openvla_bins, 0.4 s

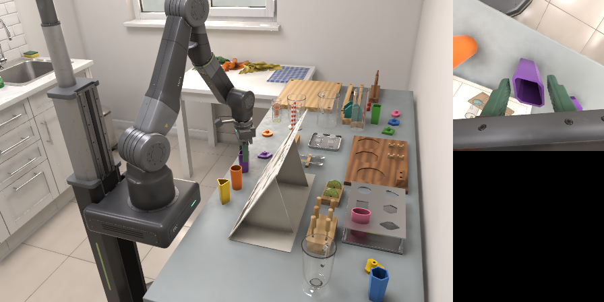R 66 14 1495, 6 86 50, -17 -49 86, 51. Base. Camera 1685, -6 -86 -50

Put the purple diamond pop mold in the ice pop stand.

128 128 129 128 128 128 25 128 128 128
